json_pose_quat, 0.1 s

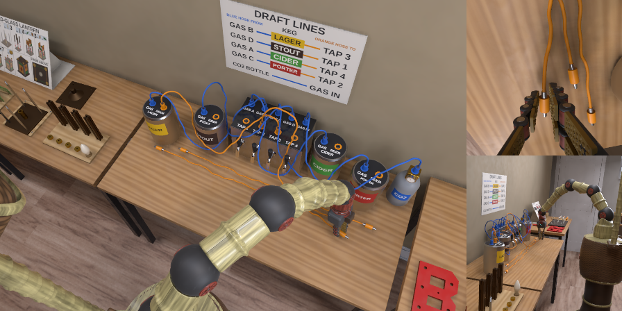R 604 -376 837, -3 -15 -99, 97 -26 1, 17. Base. Camera -8 -294 2242, 46 26 -85, 41 -91 -6
{"arm": {"position": [0.604, -0.376, 0.837], "rotation": [0.052, 0.792, 0.606, -0.059], "gripper": 0.017}, "base": [0.000, 0.000, 0.000]}

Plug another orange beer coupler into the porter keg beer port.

{"arm": {"position": [0.564, -0.328, 0.863], "rotation": [0.049, 0.792, 0.605, -0.061], "gripper": 0.000}}
